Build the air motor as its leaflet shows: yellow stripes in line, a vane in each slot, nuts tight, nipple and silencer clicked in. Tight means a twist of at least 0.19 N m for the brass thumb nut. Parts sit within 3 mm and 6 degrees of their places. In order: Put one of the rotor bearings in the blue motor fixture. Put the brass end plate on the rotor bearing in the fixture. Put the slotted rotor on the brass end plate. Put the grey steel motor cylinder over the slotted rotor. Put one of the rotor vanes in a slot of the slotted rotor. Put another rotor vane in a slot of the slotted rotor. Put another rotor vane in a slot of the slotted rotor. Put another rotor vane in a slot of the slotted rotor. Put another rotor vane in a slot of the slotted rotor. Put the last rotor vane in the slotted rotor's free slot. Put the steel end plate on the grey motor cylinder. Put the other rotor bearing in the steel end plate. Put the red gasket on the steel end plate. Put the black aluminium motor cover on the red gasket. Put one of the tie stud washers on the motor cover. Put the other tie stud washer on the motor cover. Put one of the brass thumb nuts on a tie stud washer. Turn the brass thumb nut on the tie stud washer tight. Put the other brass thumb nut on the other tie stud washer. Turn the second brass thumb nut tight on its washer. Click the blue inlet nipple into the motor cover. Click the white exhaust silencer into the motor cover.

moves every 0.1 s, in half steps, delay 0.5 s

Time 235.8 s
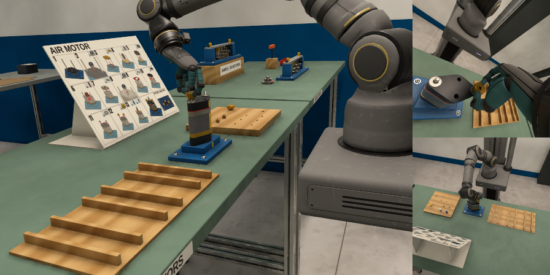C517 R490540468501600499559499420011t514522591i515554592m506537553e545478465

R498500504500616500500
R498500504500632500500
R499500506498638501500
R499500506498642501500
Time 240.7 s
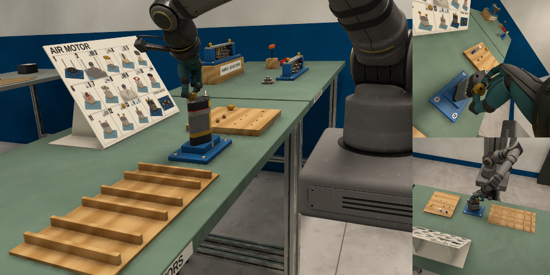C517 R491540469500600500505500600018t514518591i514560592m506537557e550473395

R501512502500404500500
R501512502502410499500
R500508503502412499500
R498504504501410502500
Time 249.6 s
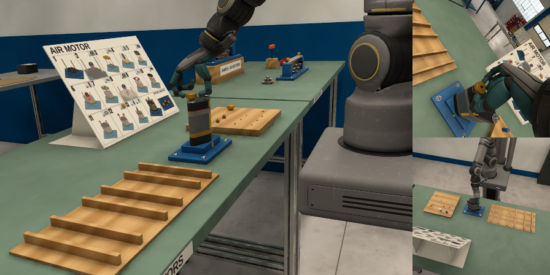C517 R490541469501600500400501501017t513518590i514561592m506536562e572455436

R501500502500358500500
R503500500500358500500
R503500500502358499500
R503500500500366497500
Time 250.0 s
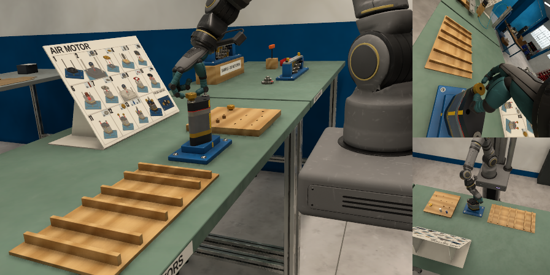C517 R490541469500600500427500431017t513518590i514561592m506536562e565461453

R500500500500390497500
R500500500500420497500
R500500500502454499500
hold
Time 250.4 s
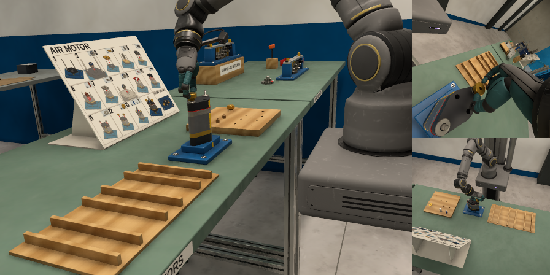C517 R490541469499600500499500400017t513518590i514561592m506536562e554471465

hold
R500498500500498500500
hold
Rt500502500i500498500
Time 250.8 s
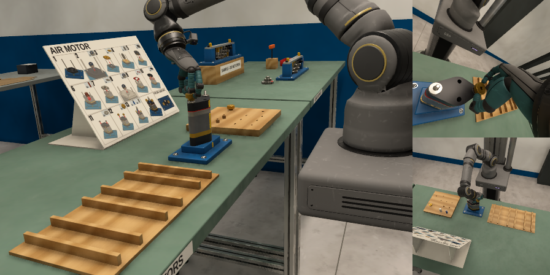C517 R490541469500600500555500416017t513518590i514561592m506536562e546478466

R500500500t501505500i501495500
R500500500500502500500
R500500500500506500500i501495500
R501500502500512500500t500497500i500497500
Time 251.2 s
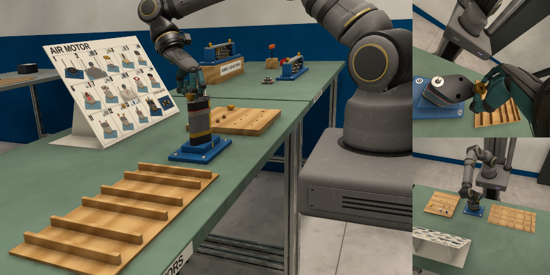C517 R490541469500600500560500420017t513518590i514561592m506536562e545478466

R501500502500530500500t500500499i500497499m500500499
R501500502500552500500t501505498i501494497m500500498
R500500503500584500500t501509497i502492496m500500497
R498498501500610500500t501507498i501493497m500500497
R498498504500630500500i501492497m500500497
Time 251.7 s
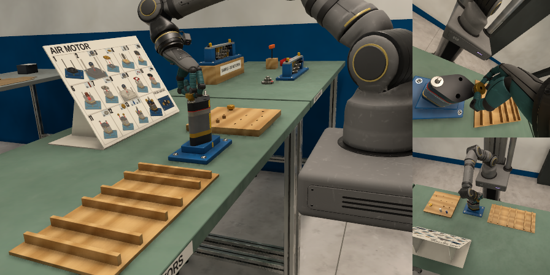C517 R490541468500600500558500419012t514522591i515556592m506536562e545478466

R498498504498640501500m500500497
R498498504498644501500t501509497i502490496
R501498504498644501500m500500497
R501498504500644500500
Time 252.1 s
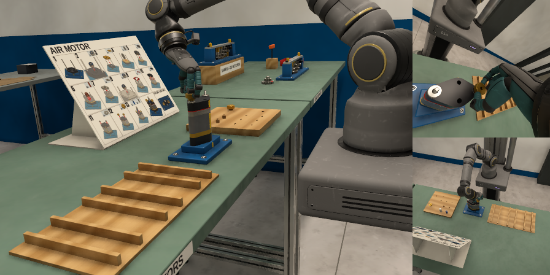C517 R490541468500600501522500403011t514522590i515555591m506536560e551474466

R502500503500644500500
R502500503500644500500m500500498
R502500503500642500500
R502500503500626500500
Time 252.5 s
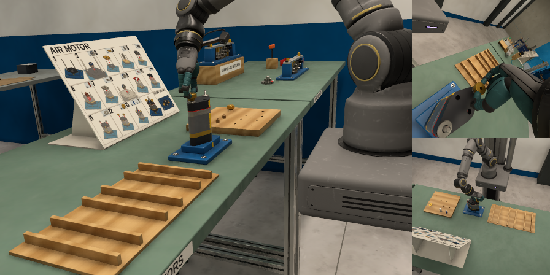C517 R490541469500600500456500410011t515522591i515554592m506536557e563463457

R504500502500606500500
R504500502501590502500t501509496m500501499
R503500500501580502500
R501500502501576502500
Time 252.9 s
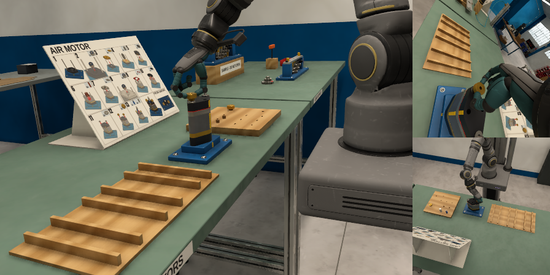C517 R490541469501600500402501479011t514522591i516554592m506537554e571456440

R500498500501576502500e486502451
R500498500501576502500
R500498500501586502500e455516416
R500498503500606500500
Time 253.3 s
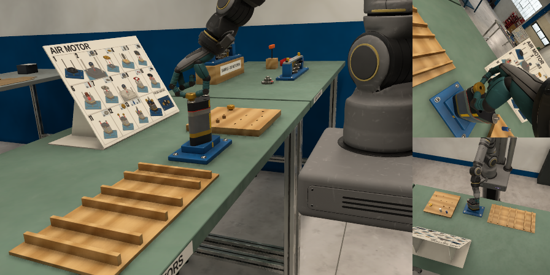C517 R490541469501600500406501534011t515523590i516555592m506537553e575455430

R501498502500624500500
R501502502500636500500
R501502502500642500500
R500502500499644498500
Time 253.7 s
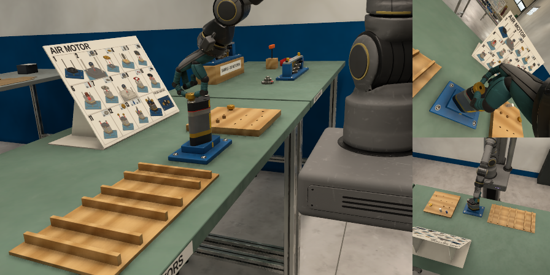C517 R491541469500600500429500570011t515523591i516555592m506537553e572455420

R500502500499644498500
R500502500499642498500
R500502500500642500500
R498502501500642500500e401572564
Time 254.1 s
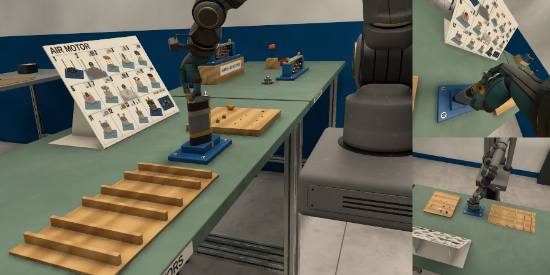C517 R491540469499600500483500598011t515522591i516554592m506537553e556465402

R498502501498632501500
R498500501497608500500
R498500501497576500500
R501500502497544500500
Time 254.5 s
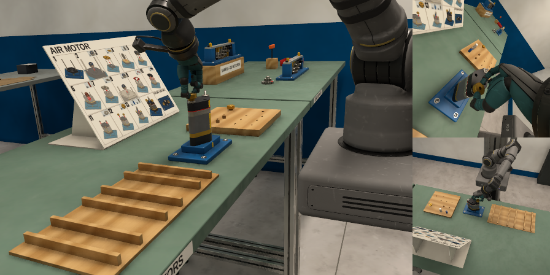C517 R491541469500600500559500581011t514522591i516554592m506537553e537480400

hold
hold
hold
hold
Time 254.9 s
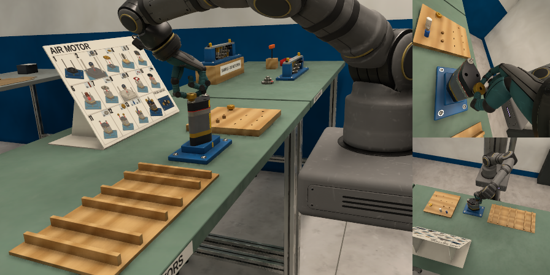C517 R491541468500600501597500524011t514522591i516555592m506537553e526488411

R501500502500496500500t502508497i501493497
R500500503500490500500t501503499i500497499
R501500502501468502500t500499500i500501500
R502498503500442503500
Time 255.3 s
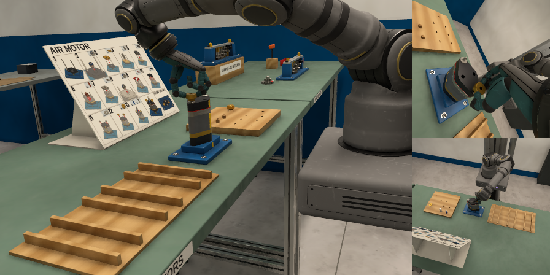C517 R491541468501600500599499511011t514522591i516554592m506537553e525489413

R502496503500410503500t499497500i500502500e550460440
R501496502498384501500t499497500i500503500
R501494502500366500500t499496500i500504500
R501494502500356500500t499496500e606422448
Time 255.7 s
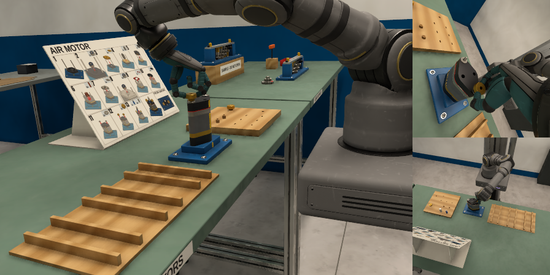C517 R491541469501600500599499516012t514522591i516555592m506537553e525489412

R500494500502354499500
R498496501502354499500t500501500i499502500m500499504
R498498501500354500500m500498506
R498498501500354500500i499501500m500498506e624406575
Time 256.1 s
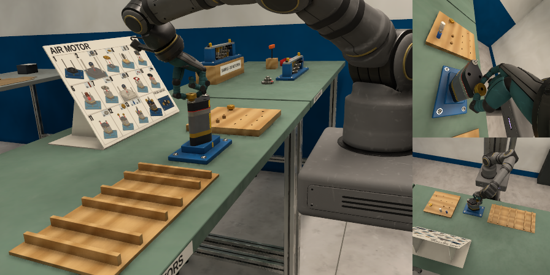C517 R491541469500600500576501566017t514518591i516558592m506537553e534482402

R498500501500354500500i499500500m500500505
R497502500500358500500m500501504
R499508498500374500500e585454626
R499512498500396500500e554476599
